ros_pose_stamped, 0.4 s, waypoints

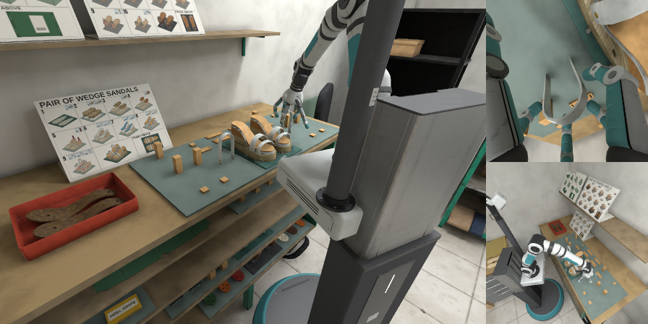R 604 -90 104, 23 9 -97, 90 36 25, 124, tips 0 -125 123, 48 -16 146, 25 34 146, -25 34 147, -49 -16 147. Base. Camera -402 577 543, 79 -35 -51, -39 -92 2
pose: {position: {x: 0.6036, y: -0.0895, z: 0.1043}, orientation: {x: 0.554, y: 0.822, z: 0.106, w: 0.071}}
gripper: {position: 0.1239}
thumb: {thumb_x: 0.0000, thumb_y: -0.1247, thumb_z: 0.1228}
index: {index_x: 0.0481, index_y: -0.0158, index_z: 0.1463}
middle: {middle_x: 0.0249, middle_y: 0.0343, middle_z: 0.1465}
ring: {ring_x: -0.0253, ring_y: 0.0345, ring_z: 0.1467}
little: {little_x: -0.0488, little_y: -0.0158, little_z: 0.1466}
base: {forward: 0.0000, left: 0.0000, turn_left: 0.000}

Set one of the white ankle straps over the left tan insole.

pose: {position: {x: 0.6035, y: -0.0892, z: 0.1045}, orientation: {x: 0.555, y: 0.822, z: 0.105, w: 0.071}}
gripper: {position: 0.1154}
thumb: {thumb_x: 0.0000, thumb_y: -0.1237, thumb_z: 0.1230}
index: {index_x: 0.0431, index_y: -0.0138, index_z: 0.1483}
middle: {middle_x: 0.0219, middle_y: 0.0302, middle_z: 0.1485}
ring: {ring_x: -0.0223, ring_y: 0.0305, ring_z: 0.1487}
little: {little_x: -0.0438, little_y: -0.0137, little_z: 0.1486}
